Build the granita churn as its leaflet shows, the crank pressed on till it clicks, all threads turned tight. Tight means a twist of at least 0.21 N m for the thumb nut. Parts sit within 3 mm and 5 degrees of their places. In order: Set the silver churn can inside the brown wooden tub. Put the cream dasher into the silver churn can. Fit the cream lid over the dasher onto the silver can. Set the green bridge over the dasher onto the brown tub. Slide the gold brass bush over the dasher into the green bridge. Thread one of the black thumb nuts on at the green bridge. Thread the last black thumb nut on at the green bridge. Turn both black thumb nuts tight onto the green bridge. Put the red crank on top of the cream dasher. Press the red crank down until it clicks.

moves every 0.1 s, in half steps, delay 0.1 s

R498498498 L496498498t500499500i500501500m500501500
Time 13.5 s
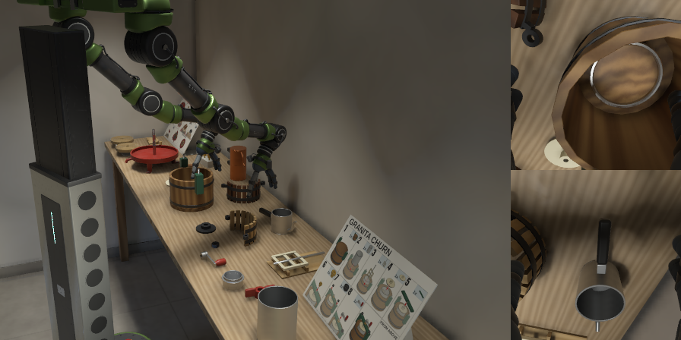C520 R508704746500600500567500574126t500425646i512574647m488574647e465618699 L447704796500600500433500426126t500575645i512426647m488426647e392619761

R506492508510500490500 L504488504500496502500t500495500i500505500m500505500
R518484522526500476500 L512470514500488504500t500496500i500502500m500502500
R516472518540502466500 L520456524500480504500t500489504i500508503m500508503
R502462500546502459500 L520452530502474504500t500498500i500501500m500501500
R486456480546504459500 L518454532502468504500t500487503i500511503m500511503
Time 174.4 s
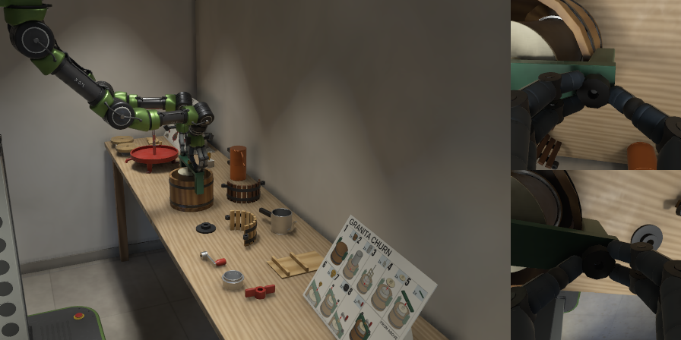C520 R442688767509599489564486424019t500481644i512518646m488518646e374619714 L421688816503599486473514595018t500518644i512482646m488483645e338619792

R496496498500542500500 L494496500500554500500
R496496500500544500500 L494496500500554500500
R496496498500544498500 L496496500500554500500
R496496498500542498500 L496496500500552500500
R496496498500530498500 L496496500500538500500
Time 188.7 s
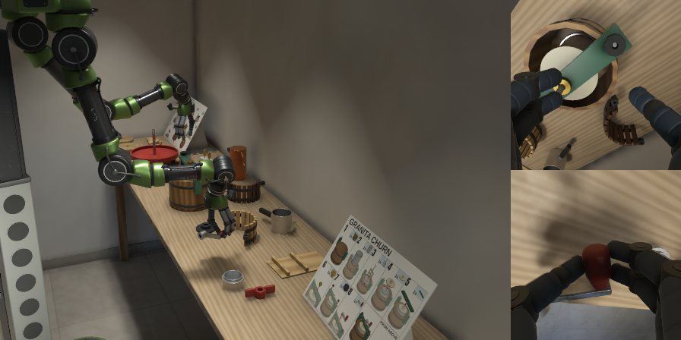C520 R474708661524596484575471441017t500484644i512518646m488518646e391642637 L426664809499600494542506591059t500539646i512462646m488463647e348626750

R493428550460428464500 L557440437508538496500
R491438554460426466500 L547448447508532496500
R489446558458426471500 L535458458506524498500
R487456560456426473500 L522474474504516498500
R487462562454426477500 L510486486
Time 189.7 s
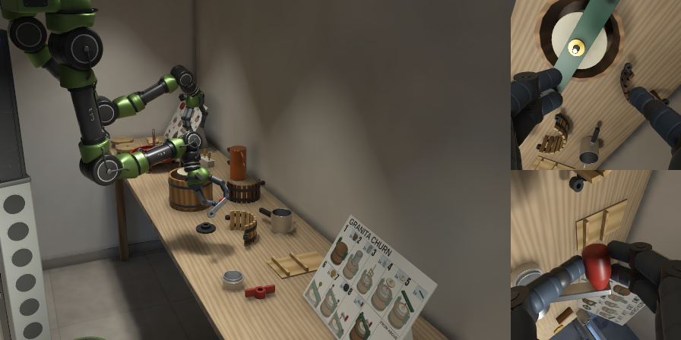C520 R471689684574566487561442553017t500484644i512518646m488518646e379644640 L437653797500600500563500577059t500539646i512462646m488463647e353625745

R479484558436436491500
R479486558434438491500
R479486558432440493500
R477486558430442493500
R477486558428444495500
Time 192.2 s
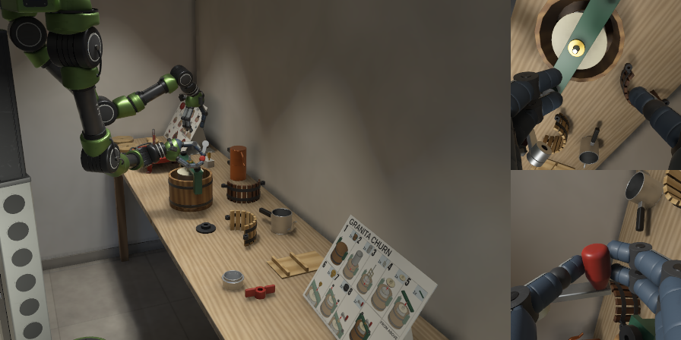C520 R447672748595529504477582448017t500484644i512518646m488518646e375642656 L437653797500600500563500577059t500539646i512462646m488463647e353625745

R469488566422464469500
R469490566424464467500t500524489i500476489m500476489
R469490568426462465500
R469490568426462463500
R471490566430462461500
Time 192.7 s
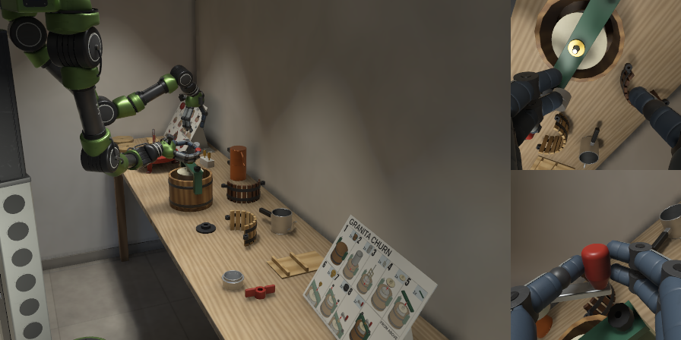C520 R441670763598513516509544411017t500483644i512517646m488517646e374642657 L437653797500600500563500577059t500539646i512462646m488463647e353625745

R473494564434462461500
R479508550448468467500
R484520534464476476500
R490522518480486486500
hold
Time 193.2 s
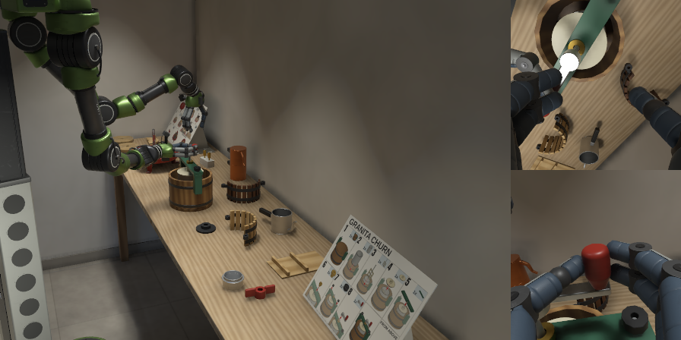C520 R436671774594501534534503406017t500483644i512517646m488517646e375641658 L437653797500600500563500577059t500539646i512462646m488463647e353625745

L498498498
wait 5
R500498496 L498498496
hold
hold
hold
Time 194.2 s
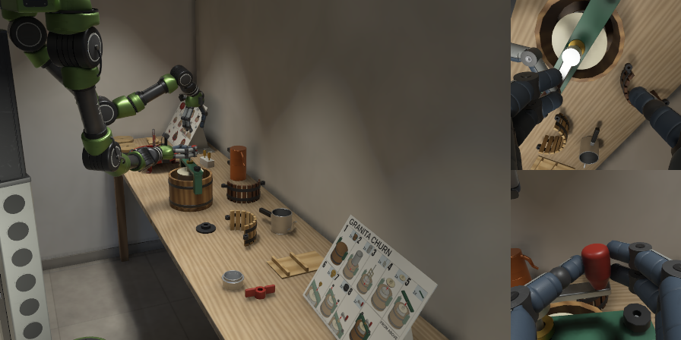C520 R436672775593500536536500407017t500483644i512517646m488517646e375641658 L437653797500600500563500577059t500539646i512462646m488463647e352625745

R498496498
R498498502
R498500504
R498504506
R498508504
R498510502
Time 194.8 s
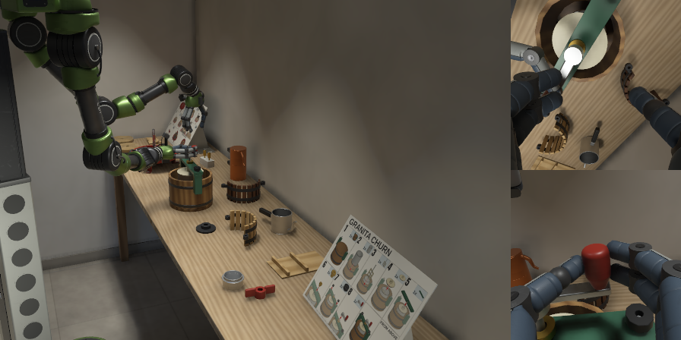C520 R436672775593500536536500407017t500483644i512517646m488517646e375641659 L437653797500600500563500577059t500539646i512462646m488463647e352625745

R498510500
R498510498
R498512498
R500510498
R500510498
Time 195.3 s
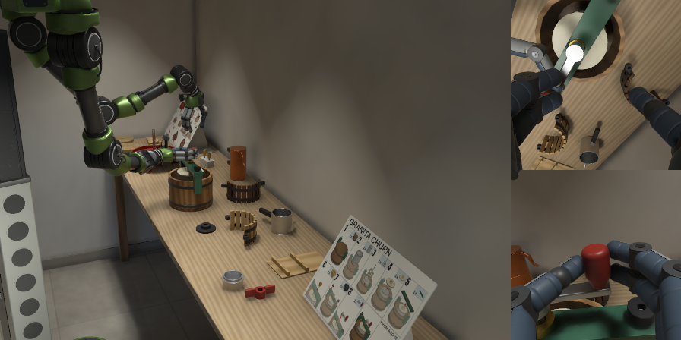C520 R436675776593500536536500407017t500483644i512517646m488517646e376640661 L437653797500600500563500577059t500539646i512462646m488463647e352625745

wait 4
R498500498t500518492i500482492m500482492
Rt500506498i500493498m500493498
Rt500499500i500501500m500501500 L500498498
Rt500498500i500502500m500502500
Rt500497500i500503500m500503500
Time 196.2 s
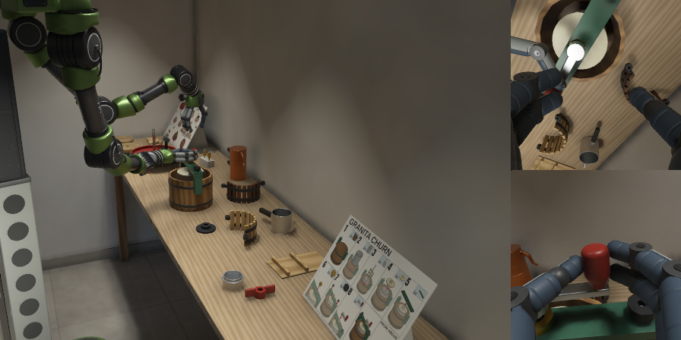C520 R436676776593500536536500407019t500482645i512518646m488518646e376640662 L437653797500600500563500577059t500539646i512462646m488463647e352625745

Rt500497500i500504500m500504500
Rt500492500i500508500m500508500
hold
Rt500494500
Ri500502500
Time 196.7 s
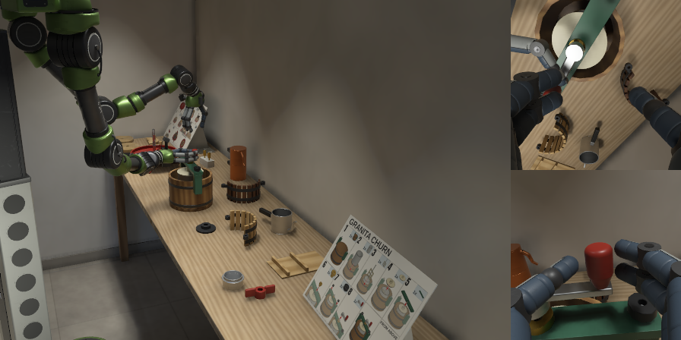C520 R436677776593500536536500407034t500474645i512526646m488525646e376640662 L437653797500600500563500577059t500539646i512462646m488463647e353625745

R494498496 L498502498
R474498486 L498518498
R450498475 L496540498500498500500
R435498453502504498500t500499501 L496564498500496500500
R445498435502508498500 L496582498
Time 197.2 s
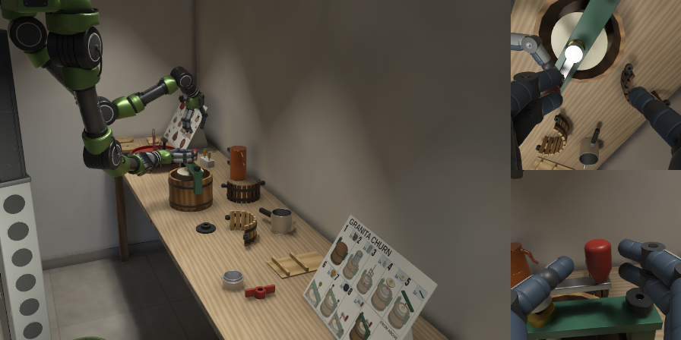C520 R433677774593501536536500407039t500472645i512528646m488528646e375641660 L437656797500600500563500577059t500539646i512462646m488463647e352626745

R489500420502514498500 L496584498500496500500
R539502414502520498500 L496580498
R585500419500524498500 L498566500
R609500429500528498500 L500552500500498500500
R619498439500528500500 L500532500
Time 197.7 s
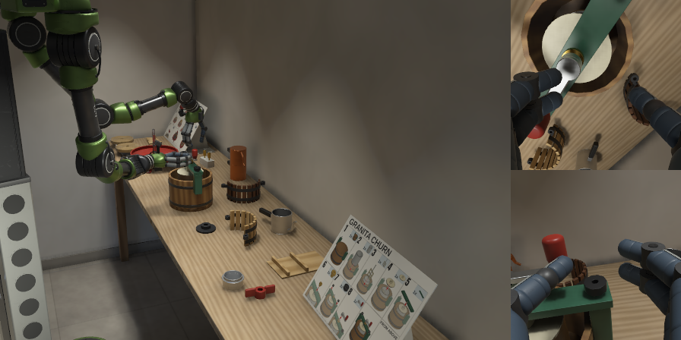C520 R433677760596499527527500404040t500471646i512528646m488528646e373643649 L436671797500600500561500579059t500539646i512462646m488463647e349628743

R621498441500528500500 L498516498
R621496441500528500500
R617496443500526502500
R603496449500524502500
R582498459500518502500
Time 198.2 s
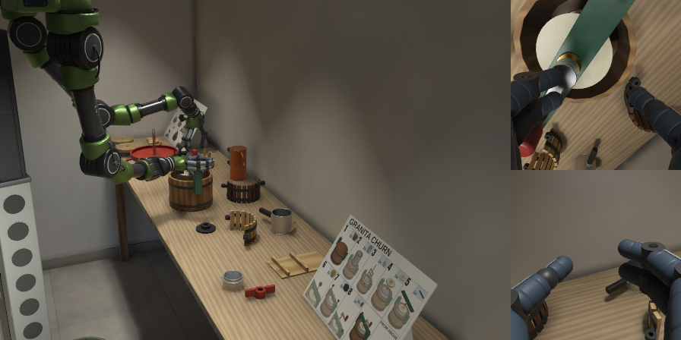C520 R457677748600499509509500400040t500471646i512528646m488528646e377643650 L436675797500600500561500579059t500539646i512462646m488463647e349628743

R552496473500512500500
hold
R508498492
hold
hold
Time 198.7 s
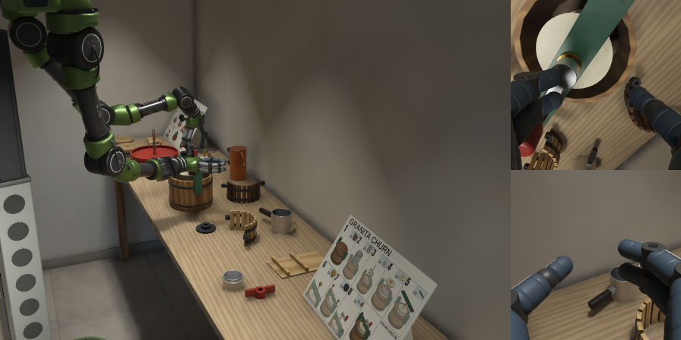C520 R468676742600500501501500400040t500471646i512528646m488528646e379642652 L436675797500600500561500579059t500539646i512462646m488463647e349628743

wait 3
R498498500
R498500500
hold
hold
R498498500
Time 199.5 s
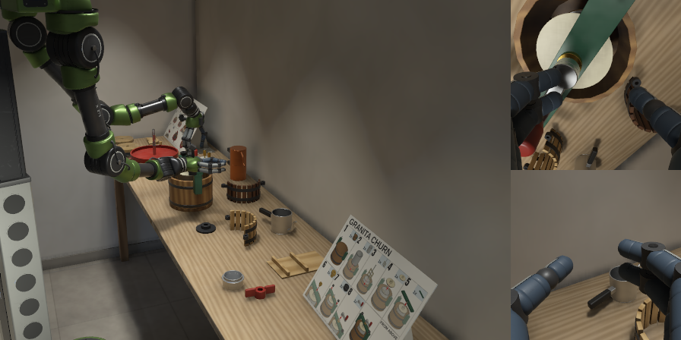C520 R468677742600500500500500400040t500471646i512528646m488528646e379642652 L436675797500600500561500579059t500539646i512462646m488463647e349628743

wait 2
L500508496
L500516496
L500520494502500500500
L498522496
L498522496
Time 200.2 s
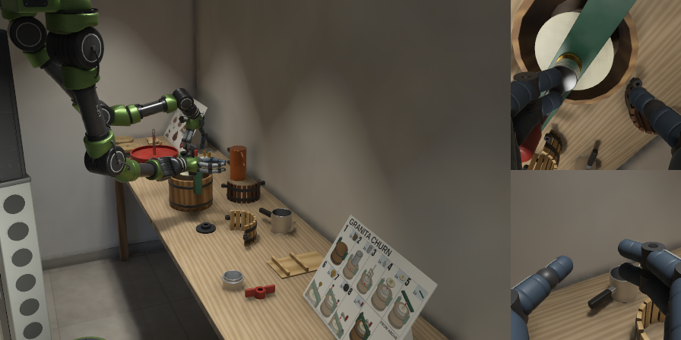C520 R468677743600500500500500400040t500471646i512528646m488528646e379642652 L436677797500600500561500579059t500539646i512462646m488463647e349628743

L498524498
L496530498
L496534500
L496534500
Li500499502m500498501
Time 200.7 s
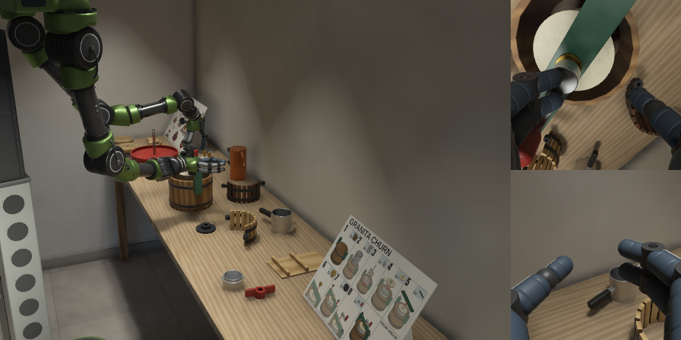C520 R468676742600500500500500400040t500471646i512528646m488528646e380642652 L437679796500600500561500579058t500539646i512463645m488463646e350627743

Lm500498502
Li500499503
Li500499503
Li500499503m500498502
R502498498 L492530498m500498502
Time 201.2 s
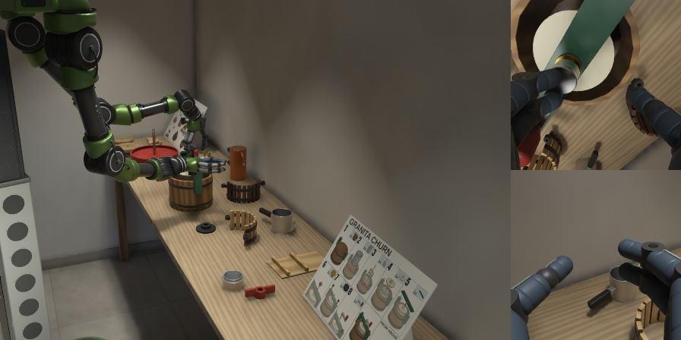C520 R468676742600500500500500400040t500471646i512528646m488528646e380642653 L437679797499600499561502579059t500539646i512462646m488462646e351626744

R510490488 L492522500i500499503
R520480476 L490514504m500499502
R532468462 L492510506
R535464452 L492508506i500501502
R533462454500500500500 L494506504i500502502m500501501
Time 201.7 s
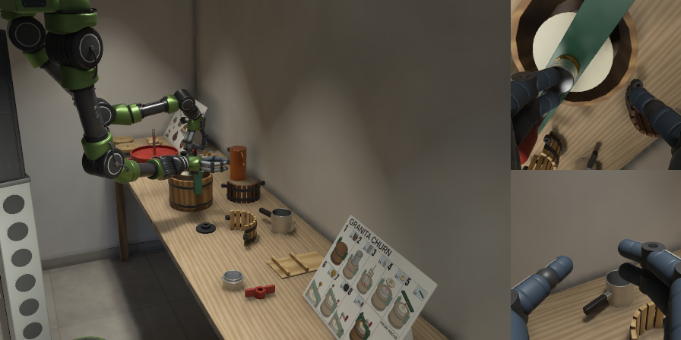C520 R472673738600500500500500400040t500471646i512528646m488528646e379643650 L437678798499600499561502579061t500539646i512460647m488460647e351627744

R528470460 L494504502m500502501
R518478474 L494500500i500503501
L494498500i500503500m500502500
L496488500m500502499
L496474500i500502499
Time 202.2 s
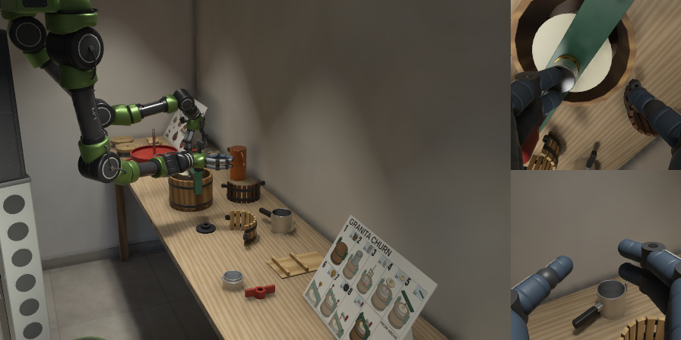C520 R476669732600500501501500400040t500471646i512528646m488528646e377644644 L437678798499600500561501579060t500539646i512462648m488462648e350627744

L498442498
L498414494i500499499m500499499
L498390490i500499499
L498380490
L498388492
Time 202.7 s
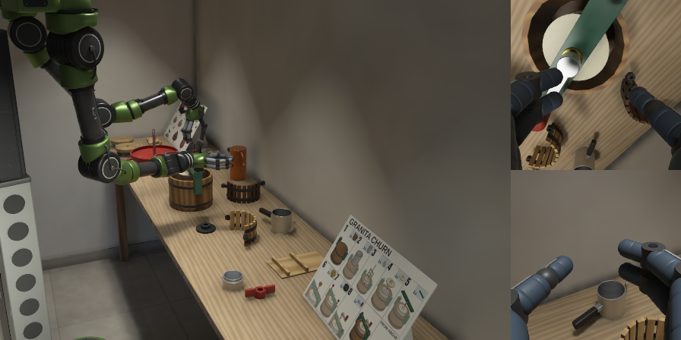C520 R476669732600500500500500400040t500471646i512528646m488528646e377644643 L436664797500600501561499579059t500539646i512463647m488463647e350627744

L498404494
L498436496
hold
hold
hold
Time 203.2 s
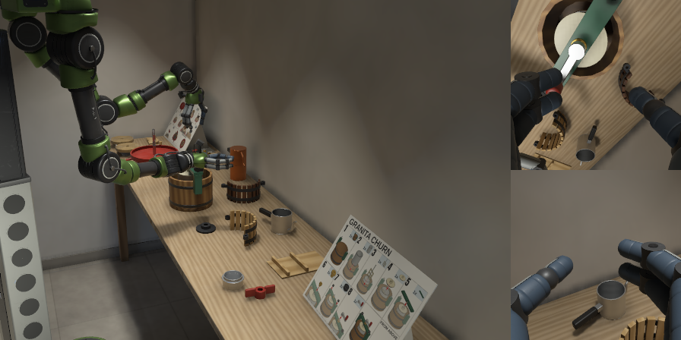C520 R476669732600500500500500400040t500471646i512528646m488528646e377644643 L437650797500600501561500579059t500539646i512463647m488462646e353624745

hold
hold
hold
hold
hold
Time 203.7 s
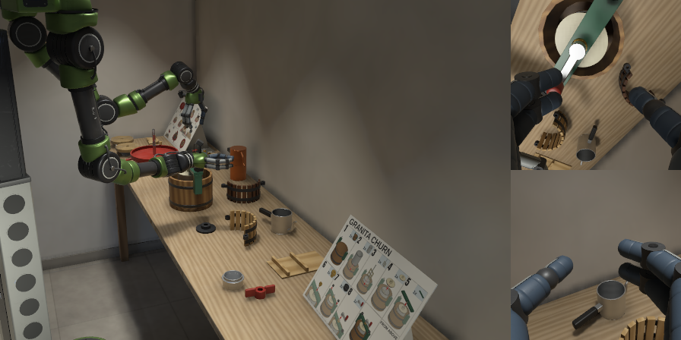C520 R476669732600500500500500400040t500471646i512528646m488528646e377644643 L436649797500600500561500579059t500539646i512463647m488462646e354624745

hold
hold
hold
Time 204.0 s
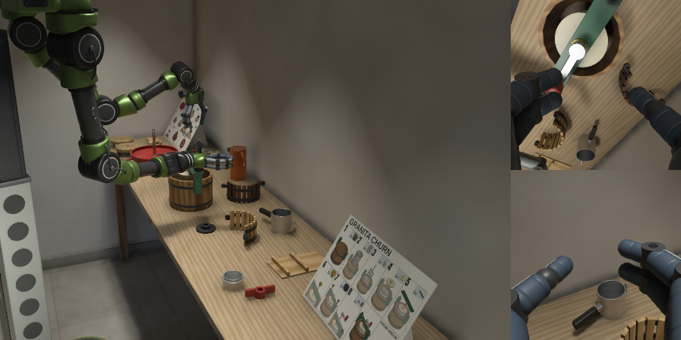C520 R476669732600500500500500400040t500471646i512528646m488528646e377644643 L437649797500600500561500579059t500539646i512463647m488462646e354624745

hold
hold
hold
L498498498
done
